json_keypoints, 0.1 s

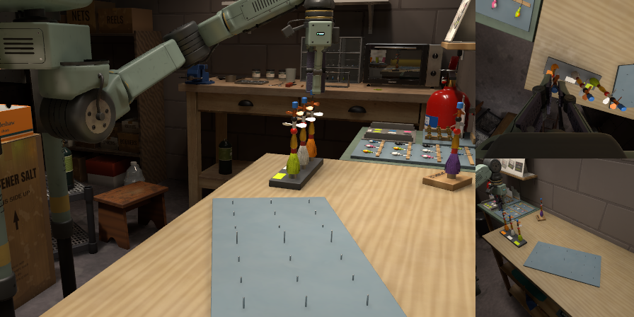R 723 214 199, 0 0 -100, 1 -100 0, 11. Base. Camera 597 -918 310, -5 97 -25, 100 5 0
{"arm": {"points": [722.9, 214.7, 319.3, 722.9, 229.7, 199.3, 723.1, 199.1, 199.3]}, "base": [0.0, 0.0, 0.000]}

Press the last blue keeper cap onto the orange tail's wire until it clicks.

{"arm": {"points": [722.9, 214.8, 311.3, 722.9, 224.4, 191.3, 723.1, 204.4, 191.3]}}
